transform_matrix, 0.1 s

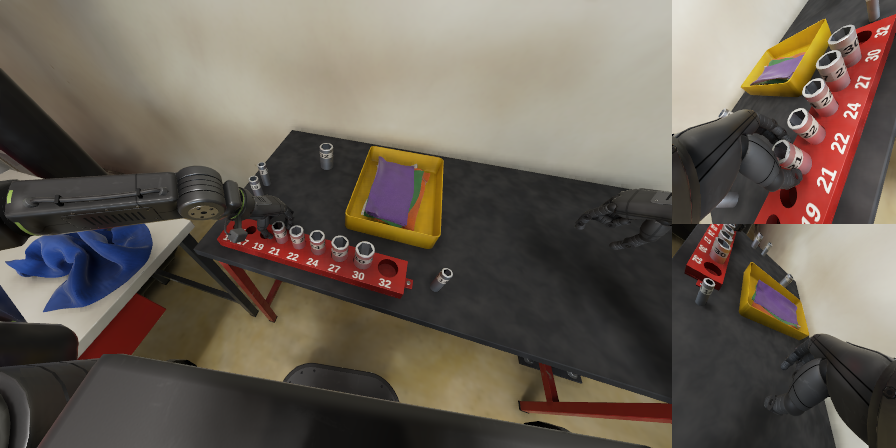R 418 -419 178, 10 -10 -99, 70 71 0, 25, tips 12 13 105, 13 66 105, 5 37 62, -8 34 56, -18 33 50. L 424 191 69, 0 -1 -100, -77 64 -1, 34, tips 13 -16 104, 20 -63 105, 5 -63 105, -8 -34 51, -18 -33 47. Base. Head 8 52. Camera 126 10 502, 61 9 -79, 14 -99 0
right matrix: -0.705 0.703 0.097 0.418 0.696 0.712 -0.096 -0.419 -0.137 0.000 -0.991 0.178; gripper: 0.025; thumb: 0.012 0.013 0.105; index: 0.013 0.066 0.105; middle: 0.005 0.037 0.062; ring: -0.008 0.034 0.056; little: -0.018 0.033 0.050
left matrix: -0.638 -0.770 0.004 0.424 -0.770 0.638 -0.008 0.191 0.003 -0.009 -1.000 0.069; gripper: 0.034; thumb: 0.013 -0.016 0.104; index: 0.020 -0.063 0.105; middle: 0.005 -0.063 0.105; ring: -0.008 -0.034 0.051; little: -0.018 -0.033 0.047
base: 0.000 0.000 0.000
head: 0.140 0.907

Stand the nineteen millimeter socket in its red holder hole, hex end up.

right matrix: -0.705 0.703 0.097 0.418 0.696 0.711 -0.095 -0.420 -0.136 0.001 -0.991 0.178; thumb: 0.012 0.014 0.105; index: 0.013 0.065 0.105; ring: -0.008 0.034 0.055
left gripper: 0.035; ring: -0.008 -0.034 0.055; little: -0.018 -0.033 0.049
head: 0.141 0.907
